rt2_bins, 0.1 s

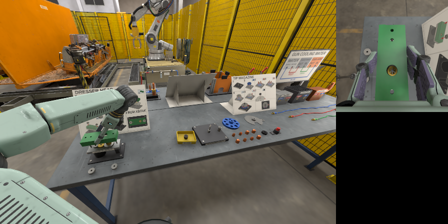R 687 189 141, 4 64 -77, 100 -6 0, 58. Base. Camera 241 -23 535, 79 -22 -57, -26 -96 0

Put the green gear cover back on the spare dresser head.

0 128 128 127 128 128 128 145 128 128 128
